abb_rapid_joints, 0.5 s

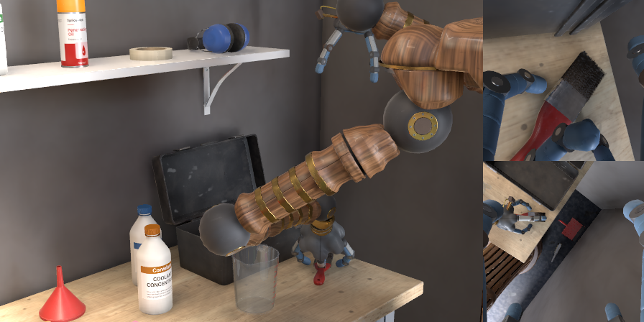R joints -51 115 72 106 70 100 -140, 629 -262 1453, 12 9 -99, -16 -98 -11, 195, tips 0 -110 179, 109 0 179, 0 109 179, -109 0 179. L joints 41 59 -114 117 -149 55 36, 558 -80 916, 33 -48 -81, 46 -67 58, 69, tips 0 115 178, 45 2 178, 0 26 114, -45 2 178. Torso joints 473. Camera -591 1370 1708, 69 -68 -26, -70 -71 -1
T_ROB_R: MoveAbsJ [-51.2,114.5,71.8,105.9,70.0,100.0,-140.2], vmax, fine, tool0;
T_ROB_R: g_MoveTo 195.4;
T_ROB_R: Set_thumb [0.0,-109.6,178.9];
T_ROB_R: Set_index [109.4,0.0,179.0];
T_ROB_R: Set_middle [0.0,109.4,179.0];
T_ROB_R: Set_ring [-109.4,0.0,179.0];
T_ROB_L: MoveAbsJ [40.9,59.2,-114.3,116.8,-148.6,54.7,36.0], vmax, fine, tool0;
T_ROB_L: g_MoveTo 69.4;
T_ROB_L: Set_thumb [0.0,114.7,177.7];
T_ROB_L: Set_index [45.4,2.2,178.2];
T_ROB_L: Set_middle [0.0,25.7,113.7];
T_ROB_L: Set_ring [-45.1,2.2,177.9];
Set_torso [473.1];

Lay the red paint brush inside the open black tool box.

T_ROB_R: MoveAbsJ [-51.5,114.7,71.5,106.0,69.9,100.0,-140.2], vmax, fine, tool0;
T_ROB_L: MoveAbsJ [40.5,59.7,-113.7,117.3,-147.7,56.0,36.2], vmax, fine, tool0;
T_ROB_L: g_MoveTo 69.2;
T_ROB_L: Set_thumb [0.0,114.4,177.8];
T_ROB_L: Set_index [51.3,2.3,177.8];
T_ROB_L: Set_middle [0.0,26.0,113.9];
T_ROB_L: Set_ring [-50.3,2.8,178.1];
